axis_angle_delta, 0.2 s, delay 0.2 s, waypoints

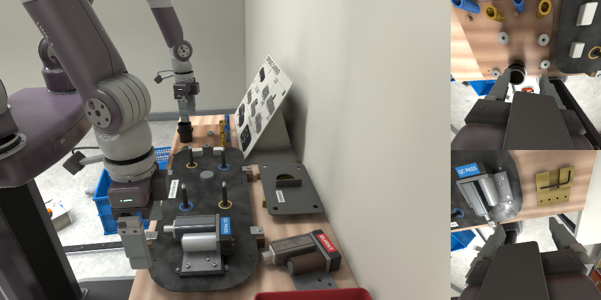R 376 -333 147, 0 -1 -100, 1 -100 1, 94. L 378 309 92, 1 -1 -100, -24 -97 0, 62. Base. Camera 511 -697 497, -1 88 -48, 100 -2 -5

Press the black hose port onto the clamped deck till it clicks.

right position: 0.0 0.0 0.0; rotation: 0.50 0.14 -0.85 0.6
left position: -2.2 2.6 -1.0; rotation: 0.01 0.04 1.00 13.7
base: 0.0 0.0 0.0
